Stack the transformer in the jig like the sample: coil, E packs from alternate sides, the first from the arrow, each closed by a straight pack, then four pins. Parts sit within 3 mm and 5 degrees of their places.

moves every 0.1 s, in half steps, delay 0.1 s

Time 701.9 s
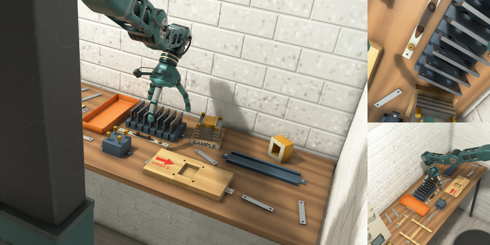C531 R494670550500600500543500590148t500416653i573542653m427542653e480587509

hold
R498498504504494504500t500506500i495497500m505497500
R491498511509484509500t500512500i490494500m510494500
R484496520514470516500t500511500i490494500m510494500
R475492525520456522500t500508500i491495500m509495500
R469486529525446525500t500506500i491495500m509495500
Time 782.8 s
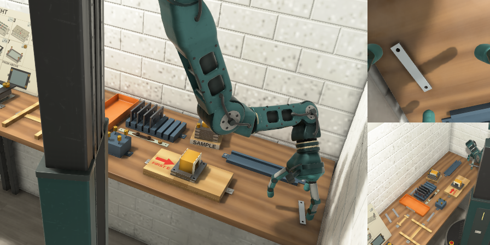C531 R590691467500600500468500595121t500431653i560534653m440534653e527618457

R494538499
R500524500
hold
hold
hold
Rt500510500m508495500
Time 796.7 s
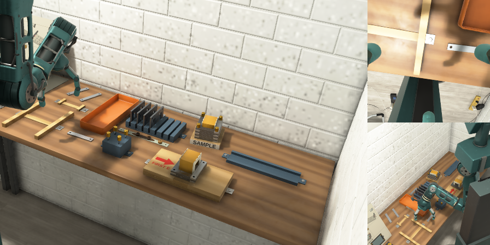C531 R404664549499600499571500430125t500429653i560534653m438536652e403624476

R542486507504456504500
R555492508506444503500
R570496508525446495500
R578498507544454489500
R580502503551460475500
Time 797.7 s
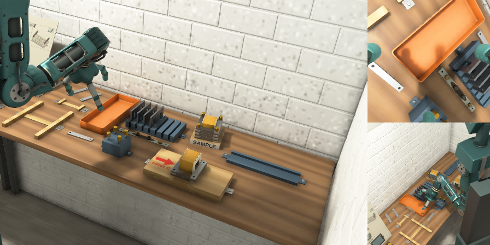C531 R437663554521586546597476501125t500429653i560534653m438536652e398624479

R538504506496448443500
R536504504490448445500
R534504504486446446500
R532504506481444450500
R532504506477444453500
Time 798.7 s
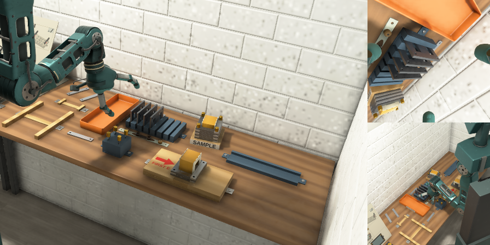C531 R456664556535577553505441581125t500429653i560534653m438536652e404625486

R541504511448450480500
R545504511443452484500
R549506510441454491500
R553508510438458497500
R559508513439468505500
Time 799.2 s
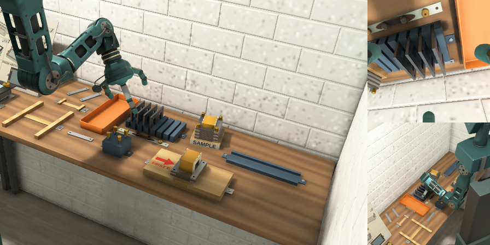C531 R469666558528594521457493590125t500429653i560534653m438536652e415623505

R559510515440476511500
R557510512446484518500
R555510510454488517500
R553510508471474509500
R552514506486454502500
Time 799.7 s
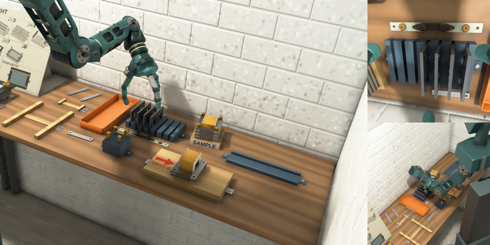C531 R482669560516597483442523578125t500429653i560534653m438536652e429611527

R552518504494442497500
R548520501496442496500
R538522502498454496500
R526522503500468498500
R512514503502484498500
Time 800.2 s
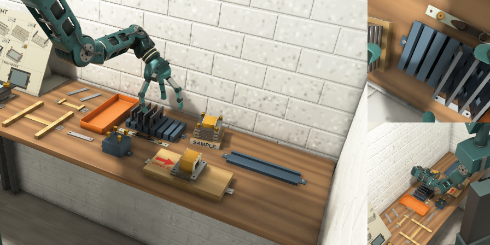C531 R495673561524596487414527544125t500429653i560534653m438536652e429614522

R502506500502494498500
hold
hold
R500514500
R500528500
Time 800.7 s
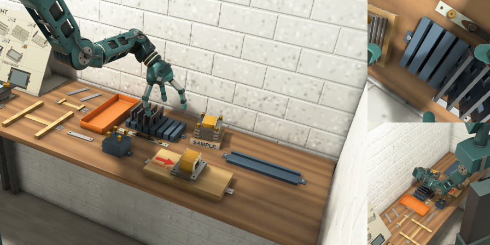C531 R495674562525596489413528540125t500429653i560534653m438536652e429615521

R500534500
R498534500
R498534500
R498530500
R500518500
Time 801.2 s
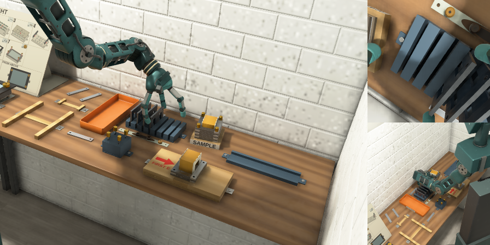C531 R495683562525596489413528540125t500429653i560534653m438536652e430613523

hold
hold
hold
Ri490495501m511494502
hold
Ri492495500m509495501
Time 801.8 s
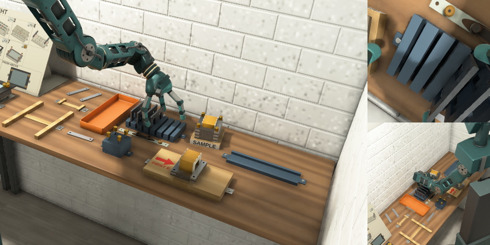C531 R495685562525596489413528540115t500429653i554531653m444532654e430613523

Ri493496500m508496500
Ri492495500m509495500
hold
hold
hold
hold
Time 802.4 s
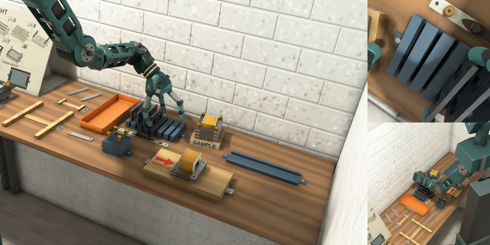C531 R495685562525596489413528540114t500429653i553531653m445532653e430613523

Ri490494500m509495500
hold
hold
hold
Rm510494500
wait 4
R500478500
R500458496
R508446487
R515446470502500504500
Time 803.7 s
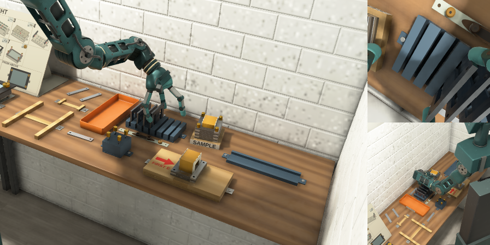C531 R496678561525596489413528540114t500429653i553531653m445532653e429615521

R532450443503500506500
R545458419503500508500
R555464402505500511500
R560466394505500511500
R563472390505502511500
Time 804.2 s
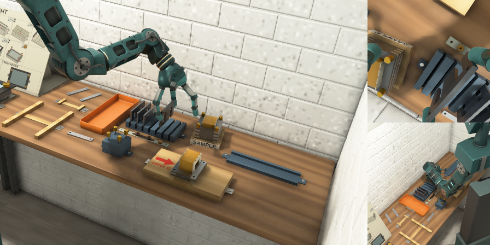C531 R509667537516598493411518541114t500429653i553531653m445532653e431618509

R563476390505502511500
R560480394505500509500
R558484398503500508500
R553490405503500508500
R548496415503500508500
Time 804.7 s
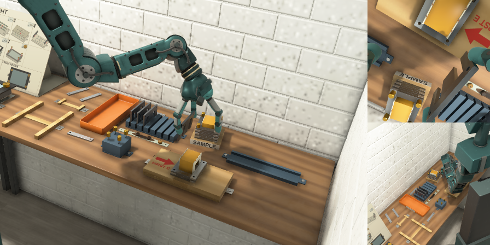C531 R523663513508600496410509542114t500429653i553531653m445532653e440617500

R543500422503500506500
R540504426503502506500
R538510432503502506500
R535516439503500506500
R528528451502500504500
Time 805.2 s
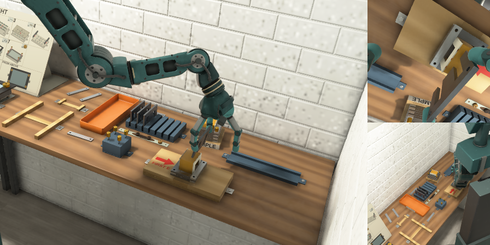C531 R534666493501600500409501542114t500429653i553531653m445532653e451612494

R520538462502500502500
R506544483
R494538497500500500500
R492522503
hold
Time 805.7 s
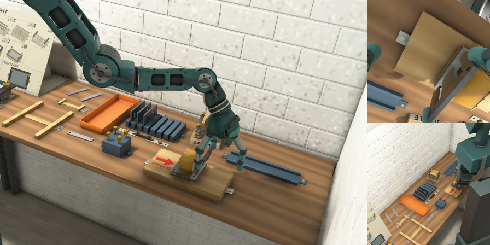C531 R535675489501600500409500542114t500429653i553531653m445532653e453611492

hold
R500500500
hold
hold
R496506504500500502500
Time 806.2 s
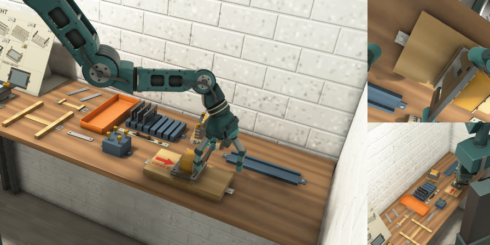C531 R535676490501600500409500542114t500429653i553531653m445532653e453611492

R493514507498498502500
R502514502496498496500
R513510495495498489500
R519512490492500483500
R521518488490500481500
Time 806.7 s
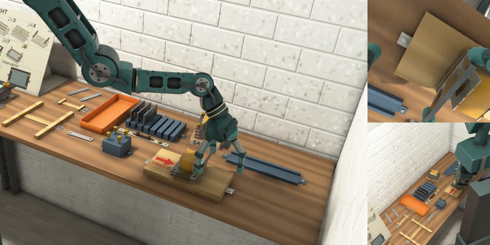C531 R537679489509599495409510541114t500429653i553531653m445532653e452611492

R519526490490500479500
R515528496491500477500
R504526500490500481500
R496518504493500487500
R494508501497500494500
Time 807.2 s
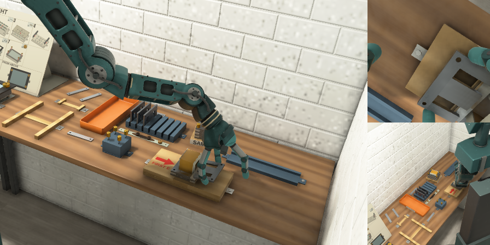C531 R540685488524596489412526540114t500429653i553531653m445532653e449613494

hold
hold
R500500500
hold
R496500502
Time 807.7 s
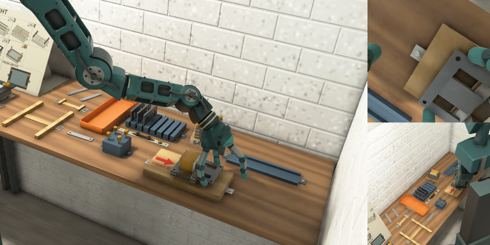C531 R540685488524596488412527540114t500429653i553531653m445532653e448613494

R491498505500498500500
R487498507
R487498505
R487498505
R489496505
